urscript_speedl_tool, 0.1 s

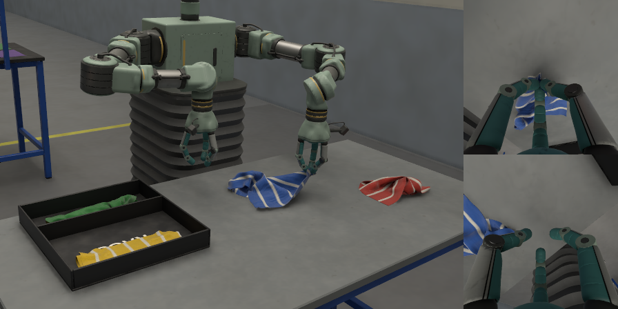R -67 555 1481, 0 100 0, -73 0 69, 34, tips 0 -25 147, 22 12 147, -22 12 146. L 253 570 1481, -1 100 1, 67 1 -74, 1, tips 0 7 146, 7 -6 146, -6 -6 147. Base. Camera 655, 1 34 94, 100 -4 0

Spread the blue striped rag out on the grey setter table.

speedl(in_tool([0.000, 0.000, 0.000, 0.00, 0.00, 0.00]), a=5) # right
rq_move(193) # right
set_thumb([0.000, 0.000, 0.000]) # right
set_index([0.000, 0.000, 0.000]) # right
set_middle([0.000, 0.000, 0.000]) # right
speedl(in_tool([0.095, 0.087, -0.054, -0.04, -0.01, -0.38]), a=5) # left
rq_move(201) # left
set_thumb([0.000, 0.000, 0.000]) # left
set_index([0.000, 0.000, 0.000]) # left
set_middle([0.000, 0.000, 0.000]) # left
set_base([0.000, 0.000, 0.00])
